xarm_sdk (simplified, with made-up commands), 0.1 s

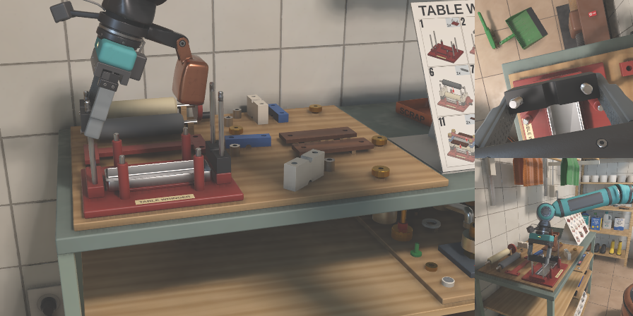R 770 493 890, 4 37 -93, 100 -10 0, 84. Camera -106 592 1149, 88 -32 -35, -35 -94 -1
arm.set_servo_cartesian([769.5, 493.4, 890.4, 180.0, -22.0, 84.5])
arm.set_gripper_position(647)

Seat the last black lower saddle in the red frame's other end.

arm.set_servo_cartesian([767.7, 493.6, 846.1, 180.4, -22.2, 84.2])
arm.set_gripper_position(598)
